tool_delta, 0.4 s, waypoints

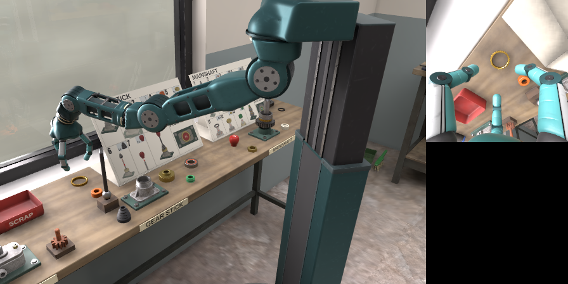R -462 641 1082, 0 100 0, 86 0 -51, 75, tips 0 -46 152, 40 23 152, -40 23 152. Base. Camera 739, 1 46 89, 100 -2 0

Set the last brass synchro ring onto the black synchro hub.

R500500552500500500501t500500500i500501500m500501500 B500500500
